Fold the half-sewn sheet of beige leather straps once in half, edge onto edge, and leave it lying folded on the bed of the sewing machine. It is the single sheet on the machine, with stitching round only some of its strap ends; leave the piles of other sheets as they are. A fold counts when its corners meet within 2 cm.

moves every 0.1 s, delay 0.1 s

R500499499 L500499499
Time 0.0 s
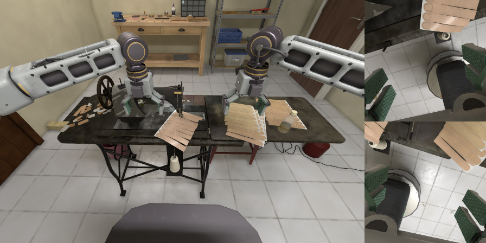C543 R558589360500600500600500495112e630545291 L466595367500600499600500497112e386550309

R500501499 L500501499
R500507499e498509502 L500507499e502509501
R499515499e498518502 L500515499e502518501
R499523499e498526502 L499523499e502526501
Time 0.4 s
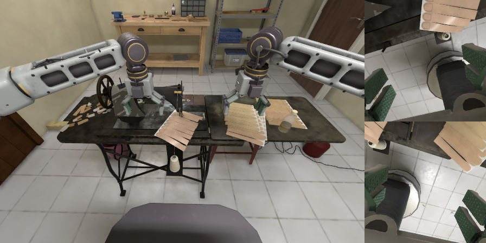C543 R558589360500600500600500495112e630544291 L466595367500600500600500497112e386548309

R500525499e499526502 L499525499e502527501
R500525499e499525502 L500526499e501525501
R500520499e499521502 L500521498e502521501
R500517499e498518502 L500516499e502519501
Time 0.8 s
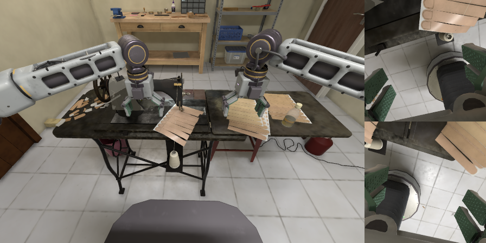C543 R558591360500600500600500495112e630545291 L466597367500600499600500497112e386550309

R500519498e498520502 L500518499e502521501
R500518498e498522502 L500518499e502522502
R500512499e498519502 L500513499e502518501
Re498510502 Le502510501
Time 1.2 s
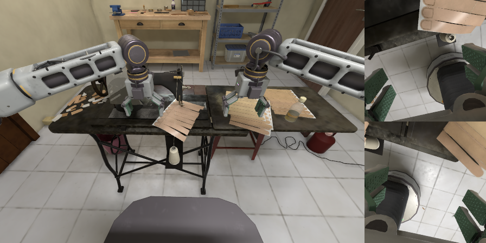C543 R558590360500600500600500495112e630545291 L466596367500600499600500497112e386550309

R499500499
hold
hold
hold
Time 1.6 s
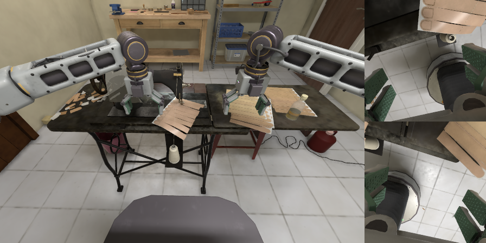C543 R558589360500600500600500495112e630545291 L466594367500600499600500497112e386550309

R481505510 L481497496
R463510521500501500500 L462493493
R452514525 L451492492
R452515525501501500500 L453492491
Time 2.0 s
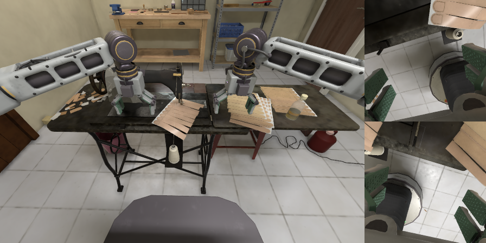C543 R548592366500600499600500494112e624546297 L456593366500600500600500497112e380550305

R453516524501501500500 L455492491e476499475
R454517522501502500500 L456491492e478498475
R454519521 L455491492e480499475
R457519519 L455492491e481500474
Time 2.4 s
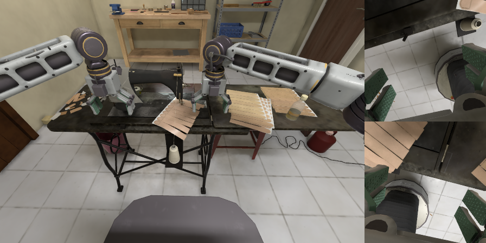C543 R529599376500600499600499492112e607548310 L437590363500600500600500497112e369550293

R472512512 L455492491
L459491492
R500499500502501501500 L476493494
L493497497
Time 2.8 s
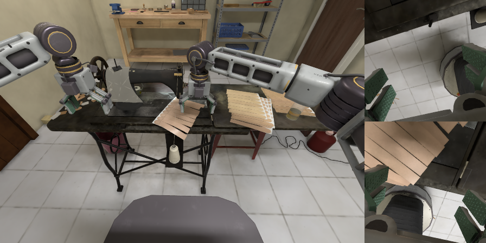C543 R520603381501600499600499492112e596550315 L419587360501600500600499497112e362550282

R501499499 L501499499
R501499499500500500500
hold
hold
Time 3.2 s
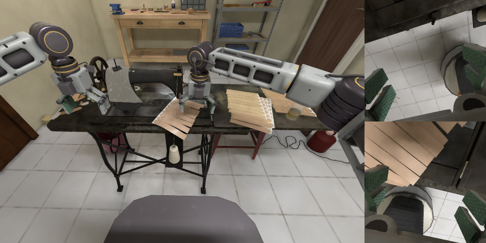C543 R520604381500600500600500492112e596550315 L419587359500600499600500497112e361550280

R501497498
R502497498 L502497498
hold
R501498499
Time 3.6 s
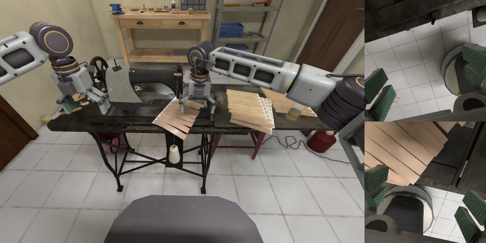C543 R520603381500600500600500491112e596549315 L419587359500600499600500497112e361550281

hold
hold
R482498501501503500460 L501498499
R463498503501505499460
R452499504502506498460
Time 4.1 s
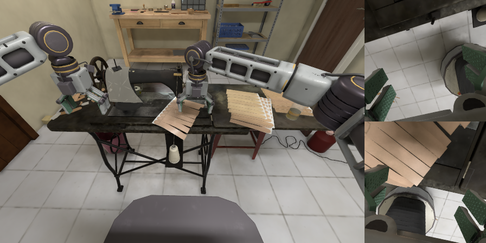C543 R515603381500600501599500489108e594549316 L419587359500600499600500497112e360550281

R453501505503506498460
R455502507503506499477
R457504509503507500500
R458509511503507499500
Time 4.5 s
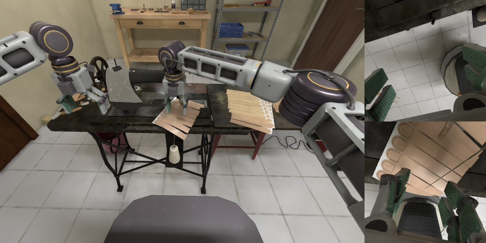C543 R495604385503600503598497480060e575549320 L419587359500600499600500497112e361550281

R460513513502506499500
R468517515502506499500
R477520517503505500500
R486521514503504500500
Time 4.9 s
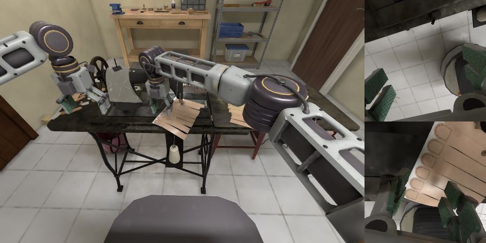C543 R480610391506600505596496471060e553551319 L419587359500600499600500497112e361550281

R494520506
R500516501
R502514499
R502510499
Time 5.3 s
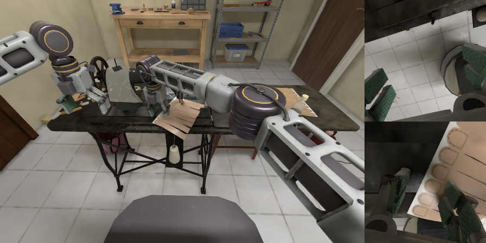C543 R477619394506600506595496468060e544556318 L419587359500600499600500497112e361550281

hold
hold
hold
hold
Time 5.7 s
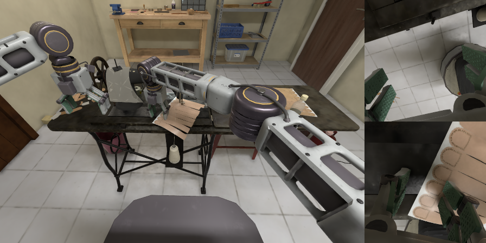C543 R477619395504600507595498468060e544557318 L419587359500600499600500497112e361550281

hold
R506504497500500498489
R508502496500500498477
R510502496
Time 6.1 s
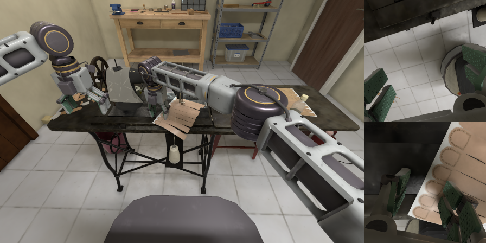C543 R477619394503600507595499468054e546556318 L419587359500600499600500497112e361550281

R512503496500500497480
R512503496
R512503496499500498483
R512503496
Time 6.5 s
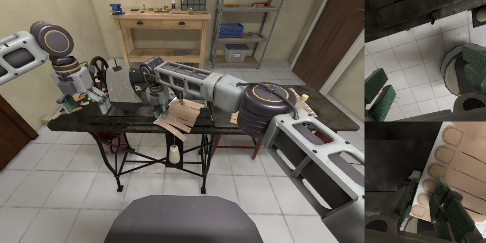C543 R479619393504600507595498468027e550556319 L419587359500600499600500497112e361550281

R510502496500500498491
R510502497500500499493
R509502496500499499495
R507502497
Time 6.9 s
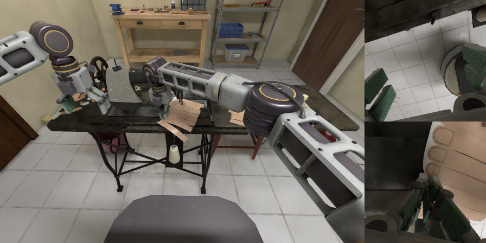C543 R483619392505600507595497468003e554556320 L419587359500600499600500497112e361550281

R504501498499500500500
R502500499
R502498499
R501495498
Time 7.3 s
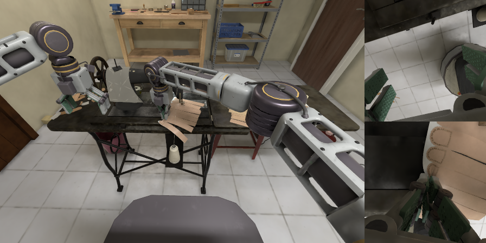C543 R484619392506600507595497468003e556555320 L419587359500600499600500497112e361550281

R502491498
R503486499
R504481499
R505474498501501499500
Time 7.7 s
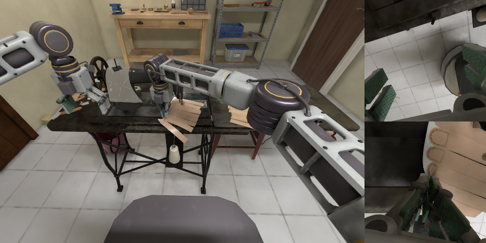C543 R485615392506600507595497468003e556554320 L419587359500600499600500497112e361550281

R506469498502502499500
R505468498502502500500
R504471498501502500500
R502482498
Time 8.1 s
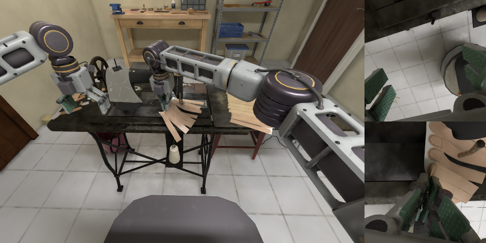C543 R486603391507599509594497466003e559548320 L419587359500600499600500497112e361550281

hold
hold
hold
R497490497498502501500
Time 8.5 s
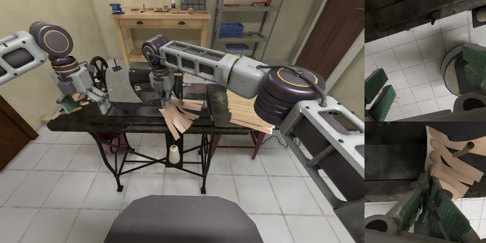C543 R487600391507599508594496465003e559546320 L419587359500600499600500497112e361550280

R493483497496504501500
R491480496496505502500
R492482496496505502500
R495487496
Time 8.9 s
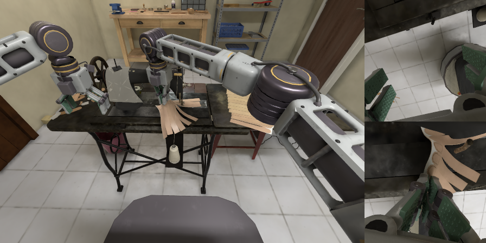C543 R484595391505600503592496460003e554545319 L419587359500600499600500497112e361550280

hold
hold
hold
hold
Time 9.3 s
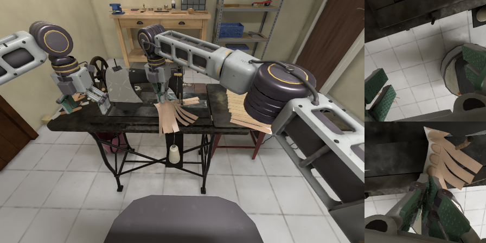C543 R483593390505600502591496459003e552544318 L419587359500600499600500497112e361550280

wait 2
R496493496500502500500
R492487492500504500500
R489485489500504500500
R491487490500503500500
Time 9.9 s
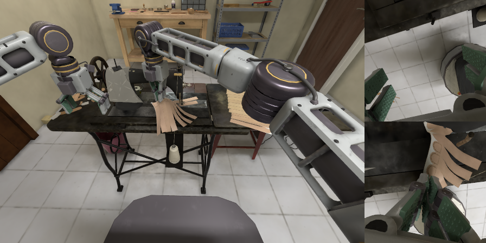C543 R480590389505600501590496456003e550543318 L419587359500600499600500497112e361550280

R494491493
hold
hold
hold
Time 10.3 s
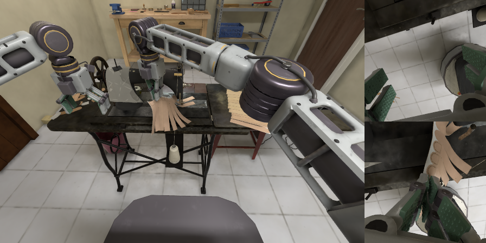C543 R478588387505600501589496454003e548542318 L419587359500600499600500497112e361550281

hold
hold
hold
hold
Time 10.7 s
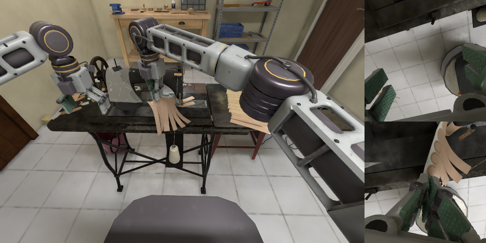C543 R478588387505600501589496454003e548542318 L419587359500600499600500497112e361550281

hold
hold
R494495491501498499500
R487492483501496498500
